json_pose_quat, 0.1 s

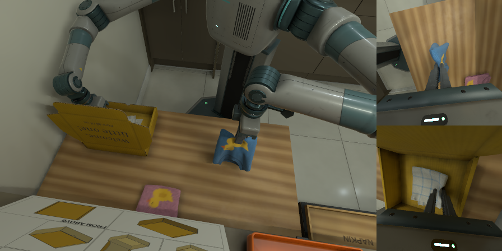R 643 -229 31, -14 24 -96, 50 -82 -28, 17. L 442 260 200, 0 0 -100, 87 48 0, 6. Base. Camera 814 342 835, -41 -33 -85, -63 77 1
{"right": {"position": [0.643, -0.229, 0.031], "rotation": [0.134, -0.954, -0.265, 0.036], "gripper": 0.017}, "left": {"position": [0.442, 0.260, 0.200], "rotation": [0.002, 0.508, 0.861, 0.001], "gripper": 0.006}, "base": [0.000, 0.000, 0.000]}

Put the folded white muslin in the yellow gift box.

{"right": {"position": [0.645, -0.231, 0.039], "gripper": 0.018}, "left": {"position": [0.442, 0.259, 0.201], "gripper": 0.008}}
